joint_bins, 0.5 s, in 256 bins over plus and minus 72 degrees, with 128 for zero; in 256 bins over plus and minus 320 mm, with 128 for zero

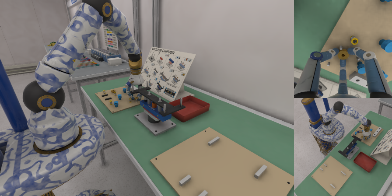R joints -3 35 25 103 -19 47 -58, 491 170 874, 0 -1 -100, -9 100 -1, 26, tips 0 -21 147, 20 11 147, -17 10 148. Torso joints 505. Base. Camera 92 -544 1269, 49 75 -44, 83 -56 -1

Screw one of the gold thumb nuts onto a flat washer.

129 125 130 127 130 132 126 17 128 131 127 125 126 126 131 127 126 128 128 128 128
